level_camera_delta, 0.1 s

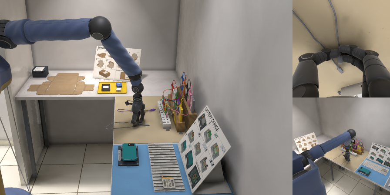R -32 1010 1787, 1 100 3, 37 -3 93, 0, tips 0 -14 158, 15 3 160, -15 14 160. Base. Camera 1012, 1 42 91, 100 -3 0

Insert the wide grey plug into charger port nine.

R500490500t500501499i500499500m500497499 B500500500
